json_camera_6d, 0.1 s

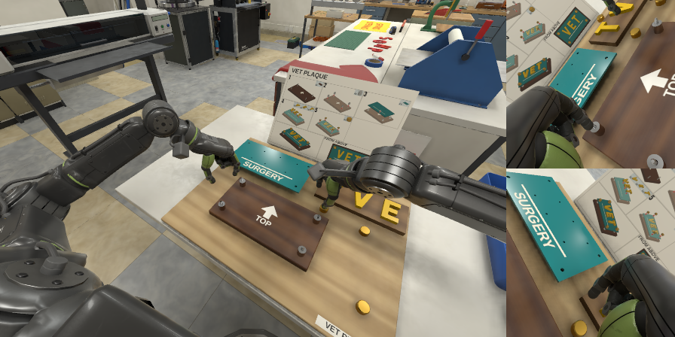R 177 64 526, -7 69 72, -1 -72 69, 33, tips 15 14 124, 15 79 125, 6 44 74, -10 40 66, -21 39 59. L -82 20 579, 6 76 65, -91 30 -28, 32, tips 15 -14 124, 15 -79 126, 6 -43 74, -10 -40 66, -21 -39 60. Base. Camera 530, 0 -71 -70
{"right": {"position": [0.177, 0.064, 0.526], "rotation": [-0.997, -0.048, -0.058, -0.005, -0.723, 0.691], "gripper": 0.033, "thumb": [0.015, 0.014, 0.124], "index": [0.015, 0.079, 0.125], "middle": [0.006, 0.044, 0.074], "ring": [-0.010, 0.040, 0.066], "little": [-0.021, 0.039, 0.059]}, "left": {"position": [-0.082, 0.020, 0.579], "rotation": [0.406, 0.576, -0.709, -0.912, 0.303, -0.276], "gripper": 0.032, "thumb": [0.015, -0.014, 0.124], "index": [0.015, -0.079, 0.126], "middle": [0.006, -0.043, 0.074], "ring": [-0.010, -0.040, 0.066], "little": [-0.021, -0.039, 0.060]}, "base": [0.000, 0.000, 0.000]}

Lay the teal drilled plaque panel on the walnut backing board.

{"right": {"position": [0.179, 0.046, 0.543], "rotation": [-0.979, -0.199, -0.040, 0.121, -0.730, 0.672], "gripper": 0.032, "thumb": [0.016, 0.013, 0.124], "index": [0.015, 0.079, 0.125], "middle": [0.006, 0.043, 0.074], "ring": [-0.010, 0.040, 0.065], "little": [-0.021, 0.039, 0.058]}, "left": {"position": [-0.079, -0.013, 0.612], "rotation": [0.514, 0.465, -0.721, -0.849, 0.395, -0.351], "gripper": 0.033, "thumb": [0.015, -0.014, 0.124], "index": [0.016, -0.080, 0.126], "middle": [0.006, -0.043, 0.074], "ring": [-0.010, -0.040, 0.066], "little": [-0.021, -0.039, 0.060]}, "base": [0.000, 0.000, 0.000]}
